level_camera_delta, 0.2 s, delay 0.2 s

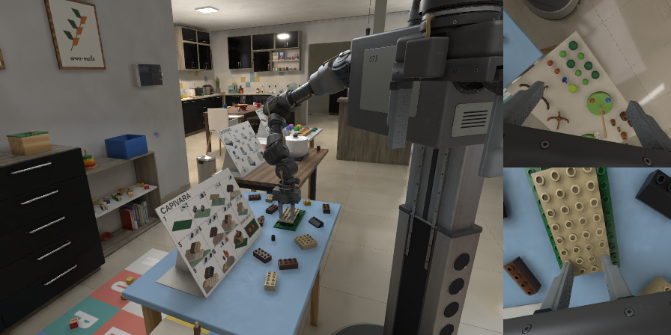R 130 570 1114, 0 100 1, 92 0 -39, 38. L 203 84 314, 0 100 0, 27 0 -96, 110. Base. Camera 619, -1 30 95, 100 3 0

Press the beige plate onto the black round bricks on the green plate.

R514492535499500500500 L498499501500500500500 B500500500
